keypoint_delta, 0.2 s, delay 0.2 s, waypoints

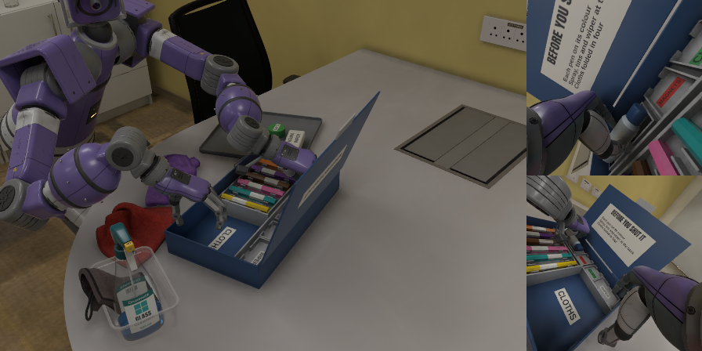R -168 714 899, 8 100 -1, 100 -8 -6, 72, tips 15 3 124, 21 90 126, 4 91 125, -13 91 121. L 91 791 1126, 42 86 30, -84 23 50, 15, tips 15 -26 124, 15 -66 125, 6 -45 63, -10 -43 56. Base. Camera 847, -2 56 83, 100 4 0

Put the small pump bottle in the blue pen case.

R499500500507500501498499500t500500500i500500500m500500500r500500500 L501501500492502503500501499t500501500i500499500m500500500r500500500 B500500500
